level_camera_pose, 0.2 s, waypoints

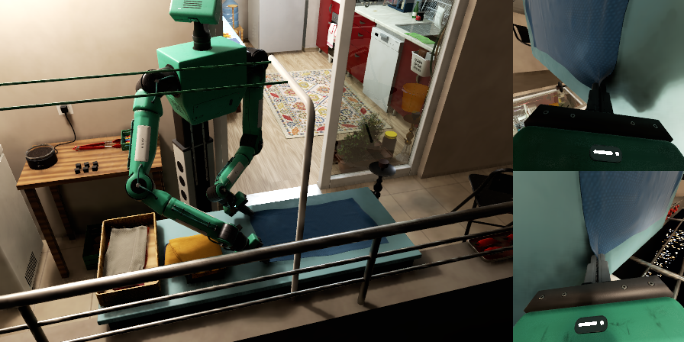R 45 1192 1065, 72 70 3, 66 -69 31, 2. L -20 1192 1348, 69 70 17, -69 71 -16, 2. Base. Camera 2013, 0 58 82, 100 -1 0
R511798516572570503566431531002 L495798587569570517431571484002 B500500500

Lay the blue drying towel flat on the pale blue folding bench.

R509798515572570503566431531003 L493798586569570517431571484001
